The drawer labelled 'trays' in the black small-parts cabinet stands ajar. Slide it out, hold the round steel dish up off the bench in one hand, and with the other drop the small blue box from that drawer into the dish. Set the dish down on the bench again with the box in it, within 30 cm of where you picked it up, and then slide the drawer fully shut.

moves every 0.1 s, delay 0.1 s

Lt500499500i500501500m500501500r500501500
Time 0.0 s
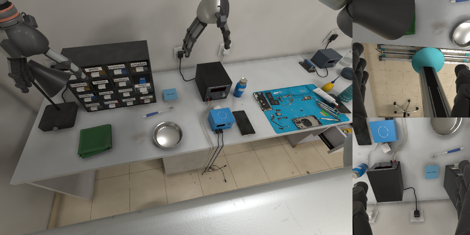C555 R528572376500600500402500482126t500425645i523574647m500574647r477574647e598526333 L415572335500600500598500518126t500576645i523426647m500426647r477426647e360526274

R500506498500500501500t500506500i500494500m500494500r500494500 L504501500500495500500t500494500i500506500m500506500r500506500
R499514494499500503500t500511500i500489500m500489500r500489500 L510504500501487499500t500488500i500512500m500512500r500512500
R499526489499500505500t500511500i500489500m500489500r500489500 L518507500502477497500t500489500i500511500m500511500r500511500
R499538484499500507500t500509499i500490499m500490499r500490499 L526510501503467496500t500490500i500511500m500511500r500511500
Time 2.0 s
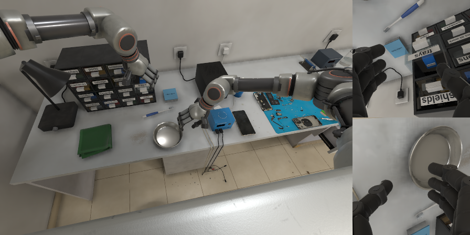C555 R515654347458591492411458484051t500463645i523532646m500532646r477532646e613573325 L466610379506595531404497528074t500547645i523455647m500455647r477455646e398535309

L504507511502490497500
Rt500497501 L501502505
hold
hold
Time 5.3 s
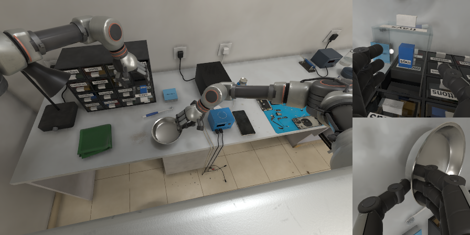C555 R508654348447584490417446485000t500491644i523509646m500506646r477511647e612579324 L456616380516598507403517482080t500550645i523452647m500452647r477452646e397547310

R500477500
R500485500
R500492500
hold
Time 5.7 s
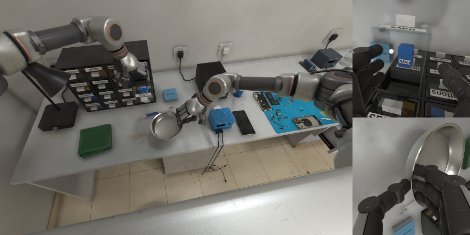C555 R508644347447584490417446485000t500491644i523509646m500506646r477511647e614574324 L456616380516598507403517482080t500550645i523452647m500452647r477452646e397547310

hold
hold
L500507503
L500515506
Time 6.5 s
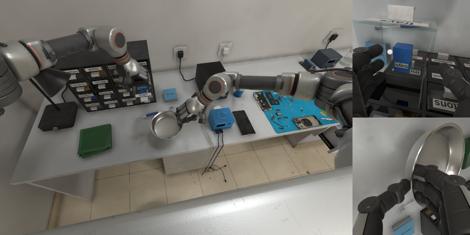C555 R508644347447584490417446485000t500491644i523509646m500506646r477511647e614574324 L456625384516598507403517482079t500550645i523453647m500452647r477452646e400552311

L501517500
L501513500t500497500i500503500m500503500r500503500
L500507500500500502500t500491500i500508500m500508500r500509500
L500501500500499503500t500488500i500512500m500512500r500512500
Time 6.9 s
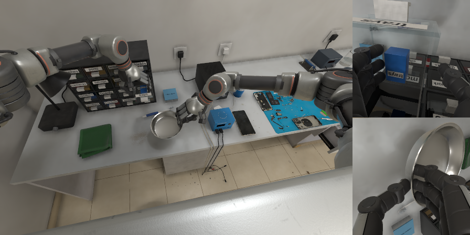C555 R508644347447584490417446485000t500491644i523509646m500506646r477511647e614574325 L456632384516598507403517482077t500549645i523454647m500454647r477454646e402557312

L499498500500499504500i500512500m500512500r500512500
L499498500499500504500t500490500i500512500m500512500r500512500
L499498500499500504500t500489500i500511500m500511500r500511500
L499498500499500504500t500489500i500505500m500505500r500505500
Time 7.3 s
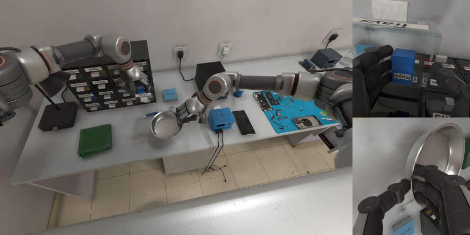C555 R508644347447584490417446485000t500491644i523509646m500506646r477511647e614574325 L455631384510599506402511481048t500535645i523469647m500469647r477470647e405555313

L499499500499500504500t500495500i500505500m500505500r500504500
L499499500499500504500i500501500m500501500r500501500
L499499499500500504500t500497499i500503499m500503499r500503499
L499499499500500504500t500498500i500503500m500502500r500502500
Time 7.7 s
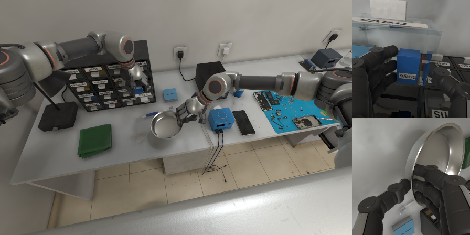C555 R508644347447584490417446485000t500491644i523509646m500506646r477511647e614574324 L455631384505600505402506481039t500530645i523473647m500473647r477473647e407554314

Rm500488494r500480490 L499499500499500504500t500495500i500505500m500505500r500505500
L500499500499500503500
L500500500t500495500i500505500m500505500r500504500
L500500500500500501500t500495500m500505500r500505500
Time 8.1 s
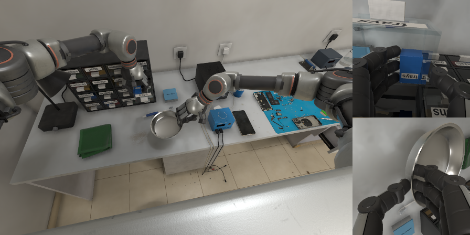C555 R508644347447584490417446485000t500491644i523509646m500506646r477511647e614574324 L454631384500600505402501481032t500526645i523477647m500477647r477477647e409553315

Lt500498500i500501500m500501500r500501500
Lt500497499i500501499m500501499
L499494500
L499487500i500502499m500502499
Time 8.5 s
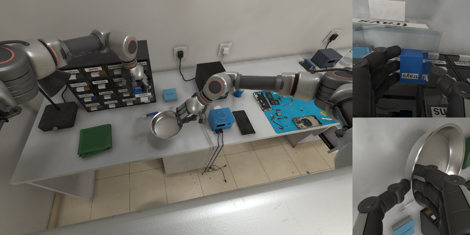C555 R508644347447584490417446485000t500491644i523509646m500506646r477511647e614574324 L454630384499600504402500481030t500525645i523477647m500477647r477477647e409552315

L500483498t500498499r500502499
L501483496
L501485492e494487498
L501487488e491487497
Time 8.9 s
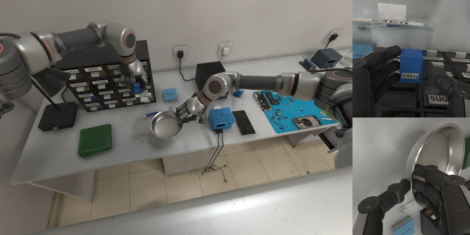C555 R508644347447584490417446485000t500491644i523509646m500506646r477511647e614574324 L455623382499600505402500481030t500525645i523477647m500477647r477477646e407547314

L502488486e490488496
L502488487
L501484490
L501480494
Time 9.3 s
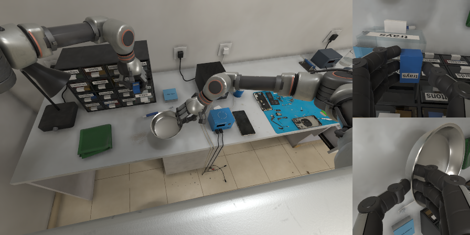C555 R508644347447584490417446485000t500491644i523509646m500506646r477511647e614574324 L456619377499600505402500481030t500525645i523477647m500477647r477477646e404544313

Rt500523487m500489495r500480490 L500481497
L500483499t500498500
L501490500
hold
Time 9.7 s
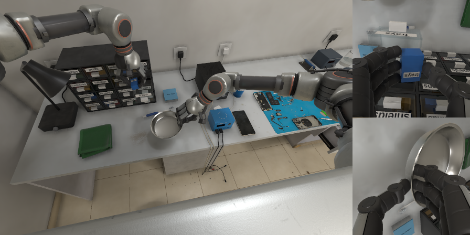C555 R508644347447584490417446485000t500491644i523509646m500506646r477511647e614574324 L456611376499600505402500481029t500524645i523478646m500478646r477477646e402539312

L500500500
hold
L500500498
L501500492500502499500
Ri500484493r500479489 L503501484501505498500
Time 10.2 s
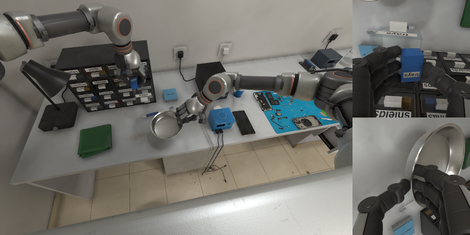C555 R508644347447584490417446485000t500491644i523509646m500506646r477511647e614574324 L456611376499600505402500481029t500524645i523478646m500478646r477477646e402539312

L506502473501508498500
L509503464502510497500
L516508462502511496500
L524515465502512496500
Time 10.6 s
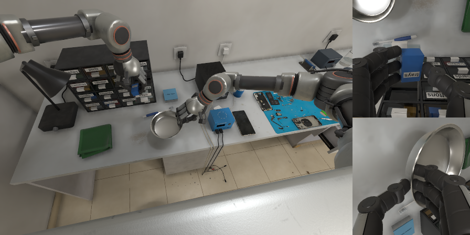C555 R508644347447584490417446485000t500491644i523509647m500506646r477510646e614574324 L459612363504600507400504494029t500524645i523478646m500478646r477477646e393538307

L531521471502512496500
L535524477502511496500
L535525478502511496500
L533525479502511496500e513512507
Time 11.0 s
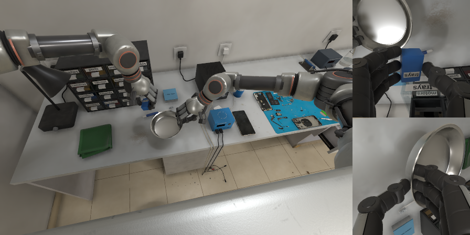C555 R508644347447584490417446485000t500491644i523509647m500506646r477510646e614574324 L473621351511599510401510512029t500524645i523478646m500478646r477477646e396543309

L527525483501509496500
L520524488501507497500
L512525492
L506526496
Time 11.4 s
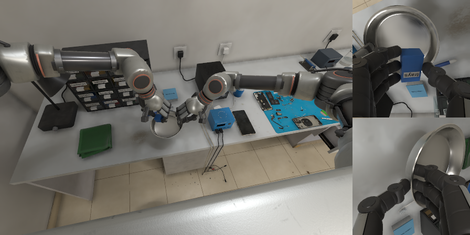C555 R508643347447584490417446485000t500491644i523509647m500506646r477510646e614574325 L483630345516598510404514524029t500524645i523478646m500478646r477477646e400547311

L502522499
L500516500m500501500
L500509500t500499500i500501500
Lt500501500i500499500m500499500r500499500
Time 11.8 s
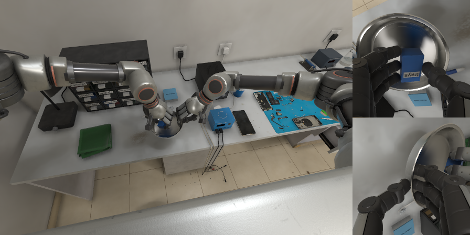C555 R508643347447584490417446485000t500491644i523509647m500506646r477510646e614574324 L485640343517598510404514524029t500524645i523478646m500478646r477477646e402553312

Lt500502500i500498500m500498500r500498500
Lt500502500i500497500m500497500r500497500
Lt500504500i500496500m500496500r500496500
Lt500505500i500495500m500495500r500496500
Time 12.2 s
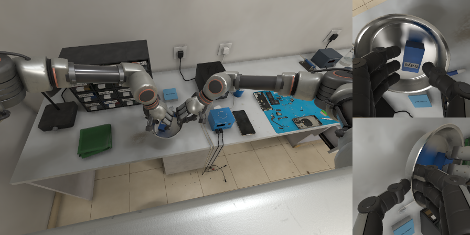C555 R508643347447584490417446485000t500491644i523509647m500506646r477510646e614574325 L485641343517598510404514524033t500526645i523475646m500475647r477475646e402553312

Rt500523488i500483492m500490496r500479489
Lr500498500
L500500499500501500500
L499499499501501500500t500503500i500498500m500498500r500497500
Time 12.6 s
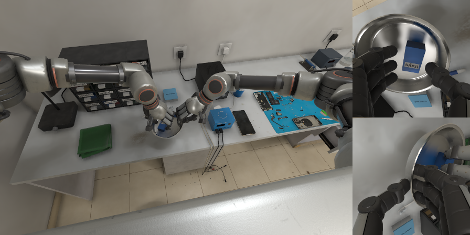C555 R508643347447584490417446485000t500491645i523509647m500506646r477510646e614574324 L485640343517598510404514524041t500530645i523471647m500471647r477472646e402553312

L498493499503500500500t500508500i500492500m500492500r500492500
R500501500 L497485500505499500500t500509500i500491500m500491500r500491500
R500509500 L494476501509499500500
R500519500 L492472502512499499500
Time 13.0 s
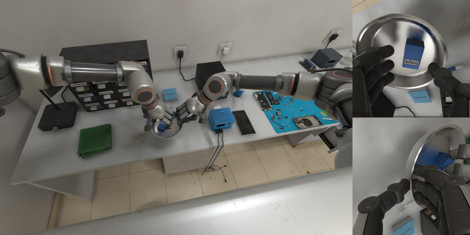C555 R508643347447584490417446485000t500491645i523509647m500506646r477510646e614574324 L484637343517598514404513525052t500536645i523466647m500466647r477466646e401550312

R500529500501500499500 L491477505514499499500
R499535499 L492484509516499500500e494480496
R499534500501500498500 L492489513517498500500
R500530500500500497500 L492491515516499499500e490499495
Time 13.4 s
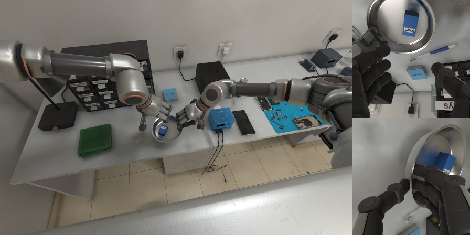C555 R508656347448585490417447485000t500491645i523509647m500506646r477510646e612580324 L481628346517592535404508526059t500539645i523462646m500462647r477463646e396541309

R500522500501500496500 L492493515516499499500e486512494
R499515500502500494500 L491493516516498499500e486518494
R499510500502500493500e493498504 L493493515515499500500e488520495
R499509500501500494500t500518491i500487494m500493497r500484492e489496507 L494494513513499500500e490521495
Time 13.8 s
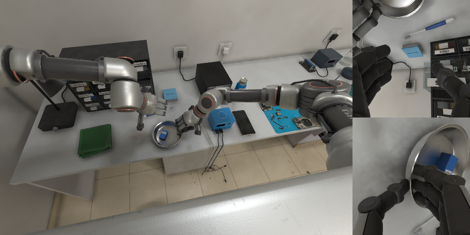C555 R508666347453588491413453484000t500490645i523509647m500506646r477509646e607583325 L477624353518581556403504525060t500540645i523462646m500462647r477463646e391545307

Rt500507497i500496498m500498499r500495498 L496497509510499500500e492520495
Rt500500499i500501500m500501500r500501500 L497498506506499500500e493515496
R501501500t500499499i500502500m500502500r500502500 L499499503503500500500e497508498
Rt500499499i500502500m500503500r500503500 Le500501500
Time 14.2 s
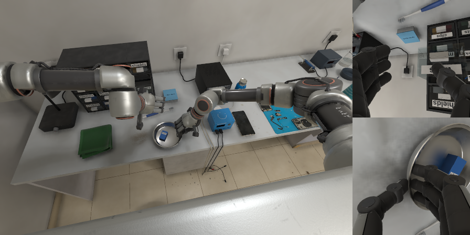C555 R508669348458590492411457483000t500488645i523510647m500506646r477510646e604583327 L475622358517571568403500524060t500540645i523462646m500462647r477463646e387554305

Rt500498500i500502500m500503500r500503500
R500500500t500494500i500506500m500507500r500506500 L500500500
Rt500493500i500508499m500509500r500508500
Rt500494500i500506500r500505501
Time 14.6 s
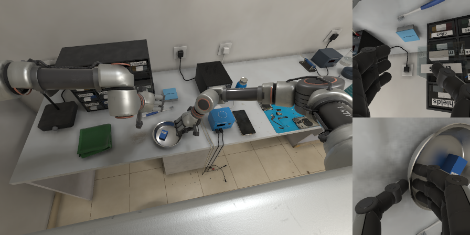C555 R508668347458590492411457483008t500485645i523514647m500511646r477515646e604582327 L475621358517571568403500525060t500540645i523462646m500462647r477463646e387552305

Rt500499500i500501500m500503501r500499501
R502496500t500495500i500504500m500506500r500503500 L499501504e498507498
R505490501t500490500i500509500m500510500r500509500 L497502511e497512497
R507484502t500486500i500513500m500513500r500513500 L496503514e497513497
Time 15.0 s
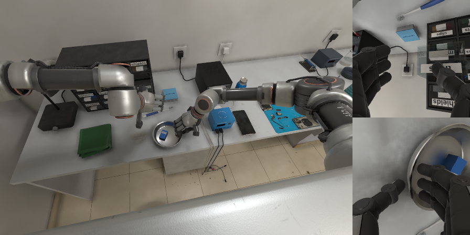C555 R508668347458590492411457483020t500480645i523519646m500518646r477519646e605581327 L475622360517571568403500525060t500540645i523462646m500462647r477463646e386556304

R509479501t500489500i500510500 L497502513e498515497
R510475502 L497501516e498514497
R510473502 L496502522
R510471503 L495502529
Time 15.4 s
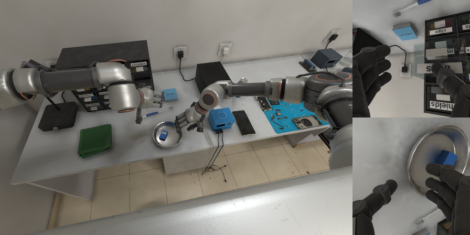C555 R512658348458590492411457484043t500469645i523530646m500529646r477530647e611575326 L473623367517571568403500524059t500539645i523462646m500462647r477463646e386560304

R510471503m500501500 L494502534
R507476502 L493502537e506499504
R505483501 L492502538e508499505
R503490501 L493502534e510499506
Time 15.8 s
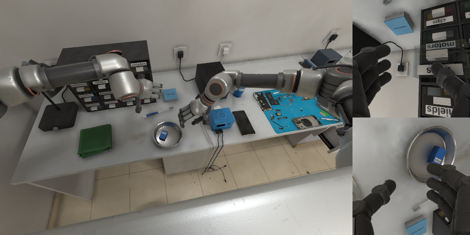C555 R516647349458590492411457483045t500468645i523531646m500530646r477531647e615570325 L471623379517571568403500524059t500539645i523462646m500462647r477463646e388561305

R501496500 L494502528t500502500
L496501520
L498501512
L498502508
